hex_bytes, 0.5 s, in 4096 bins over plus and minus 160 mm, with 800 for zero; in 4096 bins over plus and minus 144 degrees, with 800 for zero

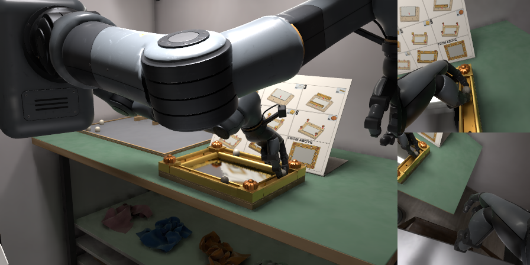R 289 164 591, -34 90 -26, 71 43 56, 28, tips 17 16 108, 27 77 109, 6 44 74, -13 40 66. L 216 346 957, 27 94 -23, -43 -9 -90, 4, tips 16 -31 123, 25 -60 125, 6 -45 64, -14 -43 56. Base. Camera 393, 0 25 97, 100 -1 0

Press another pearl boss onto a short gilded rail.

800800800800800800B448008008008008008008008008008008008008118027D0800800800F1F7C891785881A6EB870800800800800800800800800800
